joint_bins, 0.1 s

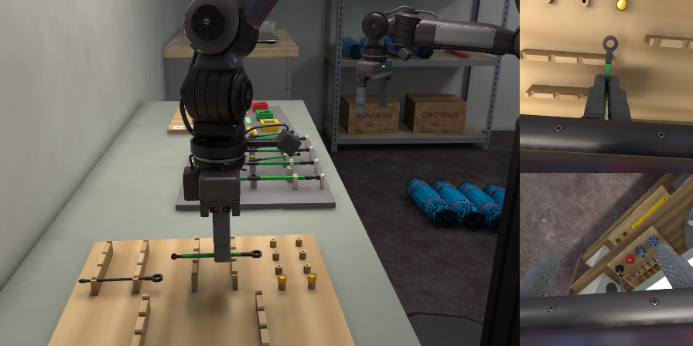R joints -17 5 -15 114 1 -97 14, 352 -148 81, 0 0 -100, 0 100 0, 110. L joints 65 104 -121 79 -35 14 113, 137 669 70, 0 0 -100, -67 74 0, 4. Torso joints 817. Base. Camera -298 1130 412, 59 -73 -35, -78 -63 0

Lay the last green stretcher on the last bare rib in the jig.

128 128 128 128 128 128 128 255 125 131 135 136 124 123 116 1 128 128 128 128
